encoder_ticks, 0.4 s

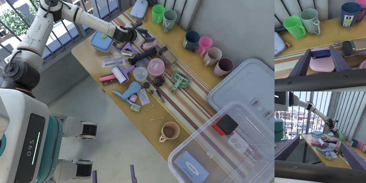R joints 24 26 -8 102 -64 90 -62, 392 -66 264, -20 98 -7, 98 20 5, 128. L joints 95 86 -117 96 -144 48 81, 509 646 96, 55 49 -68, 66 -75 -1, 58. Torso joints 317. Camera 473 9 986, -1 31 -95, 100 6 0
2321,2340,1960,3210,1325,3068,1343,128,3126,3024,718,3138,413,2592,2965,58,317

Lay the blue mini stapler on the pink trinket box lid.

2321,2340,1960,3210,1325,3068,1343,128,3090,3004,705,3117,379,2563,3020,48,317
